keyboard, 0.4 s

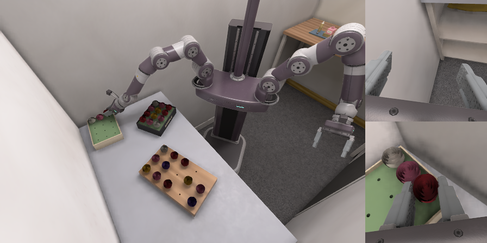R -507 812 778, -81 58 9, 11 1 99, 34. L 606 728 421, -37 65 -66, -62 35 70, 94. Base. Camera 904, -4 77 64, 100 5 0

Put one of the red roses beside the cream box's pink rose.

R> a1 f11 x2
